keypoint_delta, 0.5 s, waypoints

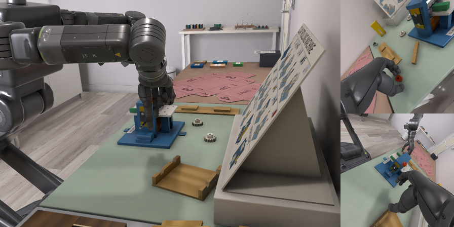R -61 279 735, 0 100 0, 2 0 100, 65, tips 15 7 124, 24 87 125, 6 86 125, -10 40 66, -21 39 59. L -53 384 1169, 0 100 0, -86 0 51, 34, tips 15 -22 125, 24 -71 125, 6 -71 125, -9 -40 66, -21 -39 59. Base. Camera 402, -2 34 94, 100 5 0

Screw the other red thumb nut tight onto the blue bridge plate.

R500500500500500505500499496t500500500i500501500r500500500l500500500 L500500500515499491485499509t500490500i500509500m500508500r500500500l499500499 B500500500
